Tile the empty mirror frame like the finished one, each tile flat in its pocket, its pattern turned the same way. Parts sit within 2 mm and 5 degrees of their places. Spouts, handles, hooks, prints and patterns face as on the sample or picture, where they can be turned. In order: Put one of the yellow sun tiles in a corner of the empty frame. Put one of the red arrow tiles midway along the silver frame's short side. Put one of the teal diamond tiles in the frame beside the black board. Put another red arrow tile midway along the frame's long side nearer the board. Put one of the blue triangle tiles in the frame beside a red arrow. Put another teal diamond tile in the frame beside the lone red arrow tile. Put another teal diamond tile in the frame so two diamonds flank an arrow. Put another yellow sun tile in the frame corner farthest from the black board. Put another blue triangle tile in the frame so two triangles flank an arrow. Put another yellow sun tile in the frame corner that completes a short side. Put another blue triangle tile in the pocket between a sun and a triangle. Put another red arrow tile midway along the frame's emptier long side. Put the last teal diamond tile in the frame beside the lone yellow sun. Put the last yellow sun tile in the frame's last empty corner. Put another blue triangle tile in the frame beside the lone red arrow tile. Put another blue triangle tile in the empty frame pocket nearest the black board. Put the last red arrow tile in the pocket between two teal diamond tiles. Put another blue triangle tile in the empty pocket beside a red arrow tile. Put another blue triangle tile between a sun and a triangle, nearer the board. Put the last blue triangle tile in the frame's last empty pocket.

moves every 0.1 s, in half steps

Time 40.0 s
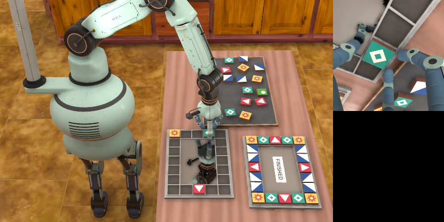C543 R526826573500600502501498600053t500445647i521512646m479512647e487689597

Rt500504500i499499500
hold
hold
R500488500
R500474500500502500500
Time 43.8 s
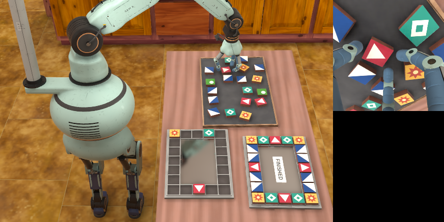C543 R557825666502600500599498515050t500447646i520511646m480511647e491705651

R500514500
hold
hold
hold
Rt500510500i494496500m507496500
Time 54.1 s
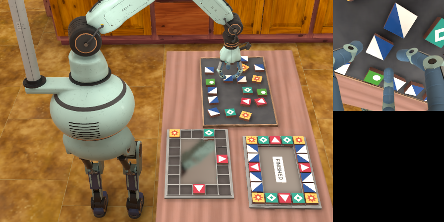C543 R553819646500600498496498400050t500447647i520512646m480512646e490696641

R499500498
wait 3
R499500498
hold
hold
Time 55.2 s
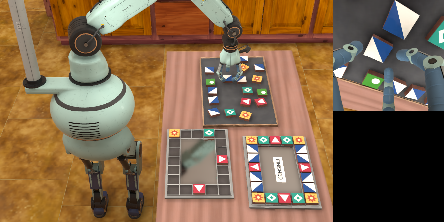C543 R553822645499600498495498400050t500447647i520512646m480512646e491698641

R500524500
R500520500
R500514500
hold
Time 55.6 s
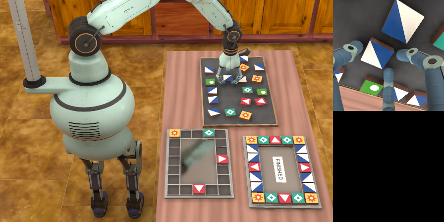C543 R553826645500600498495498400050t500447647i520512646m480512646e493701641

hold
R500500500
hold
Rt500510500i493496501m506496500
hold
Rt500507500i494497500
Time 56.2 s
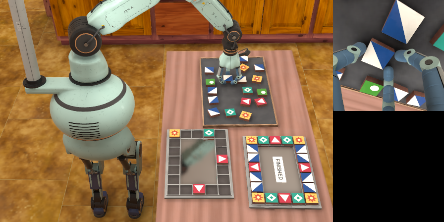C543 R553826645500600498495498400039t500454647i516509647m484509647e493701641

Rt500503500
Rt500505500i497498499m504497500
Rt500506499i496496498m505496499
Rt500507499i496495498m506495499
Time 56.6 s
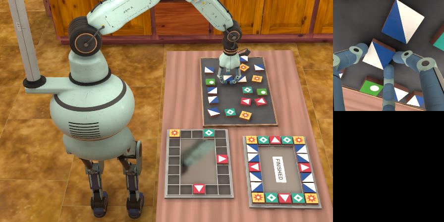C543 R553826645500600498495498400034t500456647i513508647m487508647e493701641

Rt500508498m505495498
Ri496495497m504494496
Rt500509497i497494497m502494496
hold
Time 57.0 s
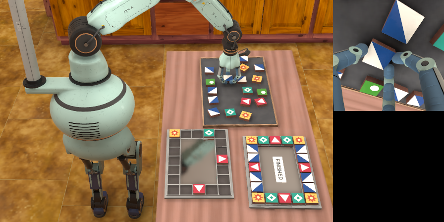C543 R553826645500600498495498400032t500456646i512508646m488508646e493701641

hold
hold
R500484500
R499470498
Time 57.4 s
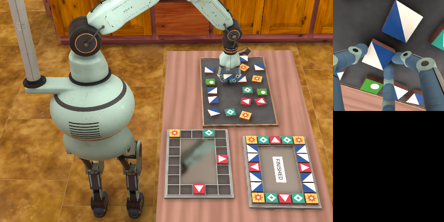C543 R553824645500600498495498400032t500456646i512507646m488508646e492700641

R497464490500508500500
R495468476500516500500
R491472455500526500500
R486476437500534500500
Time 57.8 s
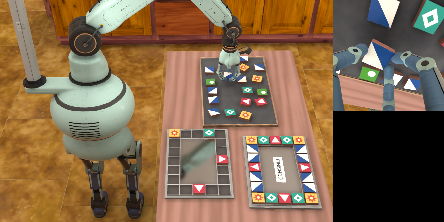C543 R551817638500600498480498402032t500456646i512507646m488508646e490694638

R484480421500538500500
R481484412500538500500
R480488408499536502500
R480492406499538502500
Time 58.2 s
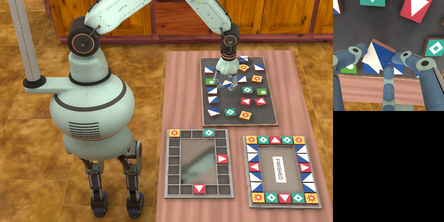C543 R547814619499600498454498411032t500456646i512507646m488508646e488689628

R480494406500538500500
R480496408500536500500
R480500408498536501500
R480502408498538501500
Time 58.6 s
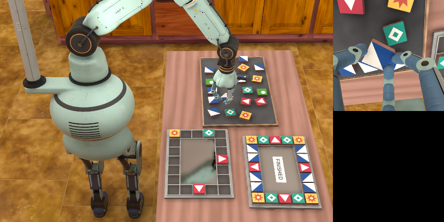C543 R543814599499600499430498428032t500456646i512507646m488508646e488686617

R480502408498538501500
R480504408498536501500
R480506408500536500500
R482506407500536500500
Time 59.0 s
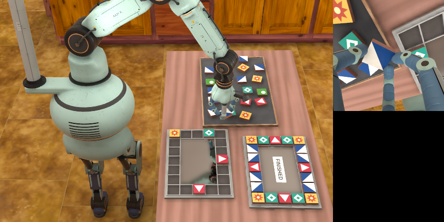C543 R538815578498600500413498451032t500456646i512507646m488508646e487687605

R482508407498538501500
R481510410498538501500
R480512408498538501500
R481516412500536500500
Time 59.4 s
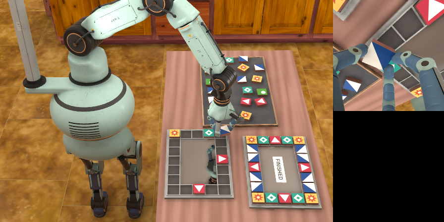C543 R534817558498600500403498477032t500456646i512507646m488508646e486690592

R483518426500536500500
R487520439498536501500
R490522459498530501500
R496520478499520498500
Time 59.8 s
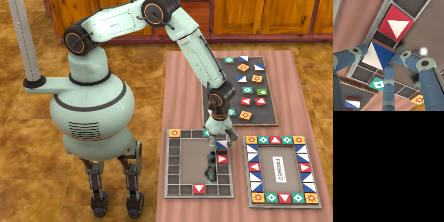C543 R531822547497600501400497501032t500456646i512507646m488508646e486695583

R499512490499510498500
hold
R501498502498500501500
hold
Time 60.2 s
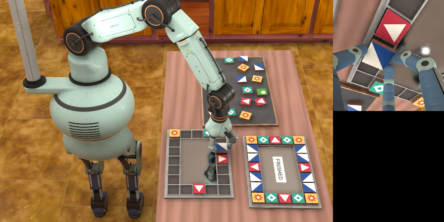C543 R531822546498600500400498504032t500456646i512507646m488508646e486696582

R500500500
R500502500
R500508500
R501516502
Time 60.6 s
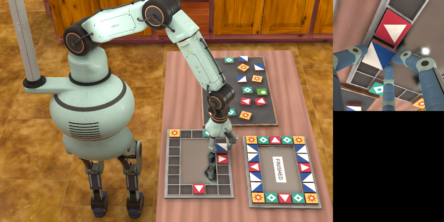C543 R531824546498600500400498504032t500456646i512507646m488508646e486696582

R501516502
R500512500
R500508500
R500506500
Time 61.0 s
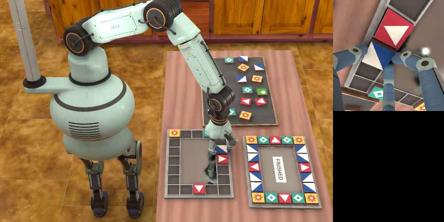C543 R531826546498600500400498504032t500456646i512507646m488508646e487698581

hold
Rt500501501i502500501m498500501
Rt500502502i504501502m497500502
Rt500504503i505501503m496500503
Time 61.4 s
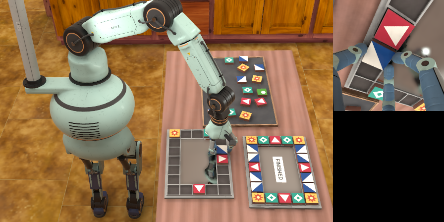C543 R531826546498600500400498504034t500455648i513508646m487508646e487698581

R500502500t500493501i510505501m490505501
Rt500486499i508504499m492504499
Rt500483496i508504499m492504499
Rt500495498i504502499m494503499
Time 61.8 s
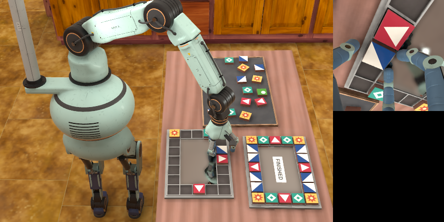C543 R531827546498600500400498504056t500440646i521512646m479512646e487698581

Rt500504500i501500500m499501500
Rt500507501i498499501m501499501
Rm502499501
hold
Rt500501500m501499500
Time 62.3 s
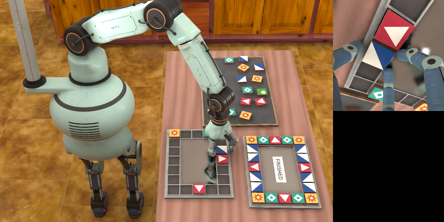C543 R531826546498600500400498504050t500447647i520512647m480512647e487698581

hold
hold
R500486500
R501472502
R502462506500498500500
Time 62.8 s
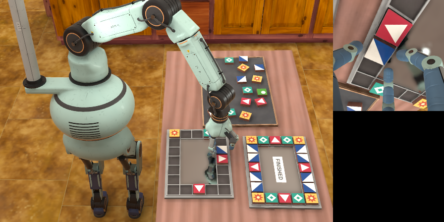C543 R532822546498600500400498504050t500447647i520512647m480511647e486696582

R504458513500496500500
R510456535500496500500
R514456558500494500500
R521464581501494502500
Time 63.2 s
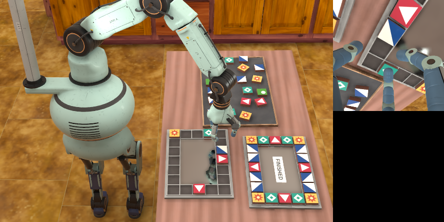C543 R534813556498600499400498500050t500447647i520512647m480511647e484689588

R525474595501494502500
R526486601502494499500
R526496601502494499500
R526508601500494500500
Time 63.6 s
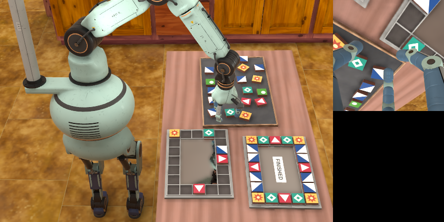C543 R540811578498600499400498495050t500447647i520511647m480511647e485686602

R527516596500494500500
R523522583502494499500
R518528563502494499500
R511528538
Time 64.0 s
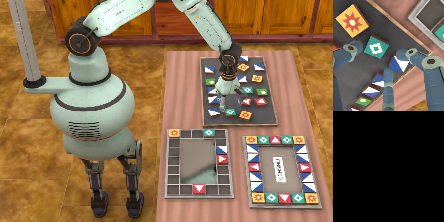C543 R544816594498600499400498491050t500447647i520511647m480511647e489689612

R506526521502498499500
R502516508
R499506502
R498500501500500500500
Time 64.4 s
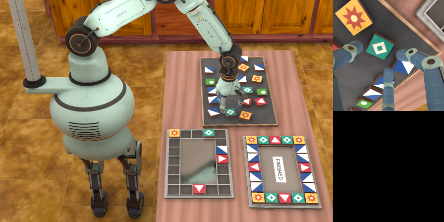C543 R545819596498600500400498490050t500447647i520511647m480511647e491691613

hold
R500502500
R499514498500498500500
R497526497
R499528498
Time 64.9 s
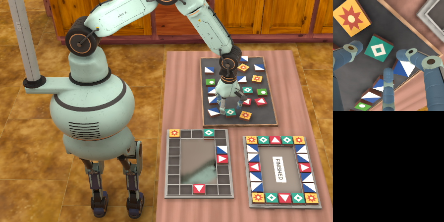C543 R544822595498600500401498490050t500447647i520511647m480511647e492693613

R500524500
R500518500
R500512500
R500508500
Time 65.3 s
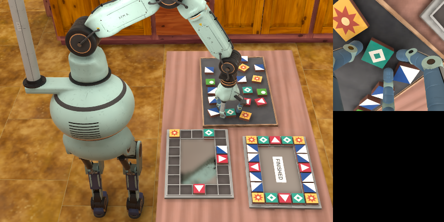C543 R544826595498600500401498490050t500447647i520511647m480511647e493695612

hold
hold
hold
Rt500510500i494496500m507496500
hold
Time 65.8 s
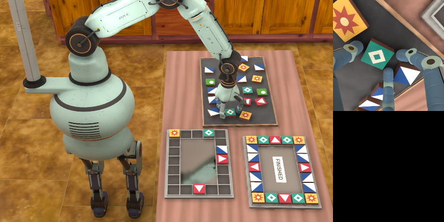C543 R544826595498600500401498490046t500450647i519511647m481511647e493696612

Rt500507500
Rt500504500
Rt500505499i496498498m503498499
Rt500506499i495497498m504497499
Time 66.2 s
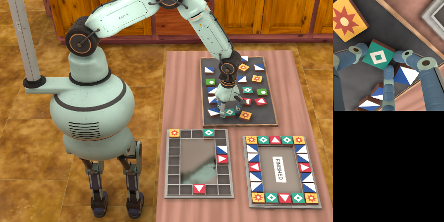C543 R544826595498600500401498490036t500456647i514509647m486509647e493696612

Rt500507498i494496497m504496498
Rt500508498i495495498m504495498
Ri496494498
Rt500508499i498494498m503494497
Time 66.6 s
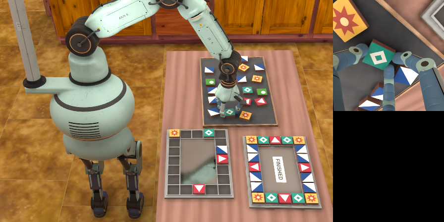C543 R544826595498600500401498490033t500456646i512508647m487508647e493696612

hold
hold
R500484500
R499468498500498500500
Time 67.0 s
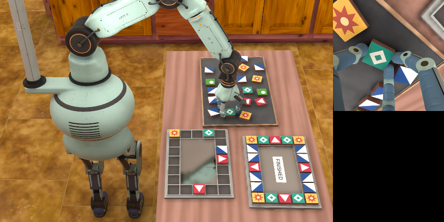C543 R544825595498600500401498490033t500456647i512508646m488508646e493695612

R497462488500492500500
R494464473500484500500
R490470451500474500500
R486474429500466500500
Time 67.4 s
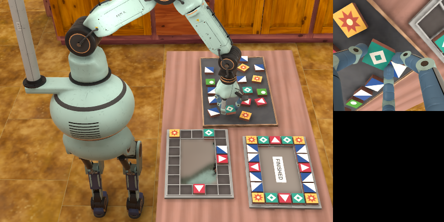C543 R544818591498600500402498481033t500456647i512508646m488508646e490690609

R481480412500462500500
R478484402500462500500
R478488400498462501500
R479492398498462501500
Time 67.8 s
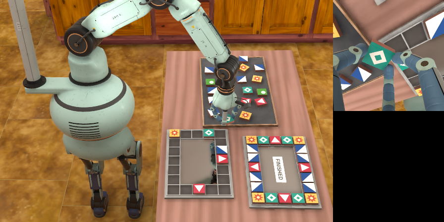C543 R539814569498600499413498451032t500456647i512508646m488508646e486688598

R479496398500462500500
R479498396500462500500
R477500398498462501500
R477502398498462501500
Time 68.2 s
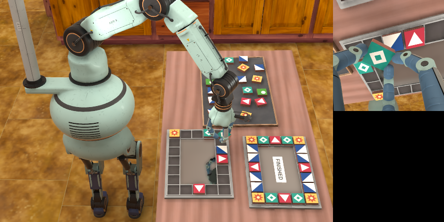C543 R534813547499600499431498428032t500456647i512508646m488508646e484691585

R480504400500462500500
R479506398500462500500
R477508398498464501500
R477510398498462499500
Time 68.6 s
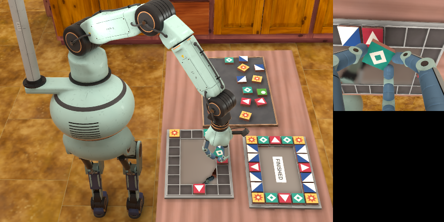C543 R529815524499600499453498412032t500456647i512508646m488508646e480697571

R480514400499462498500
R481516404500462500500
R482520416498462501500
R485522433498464501500
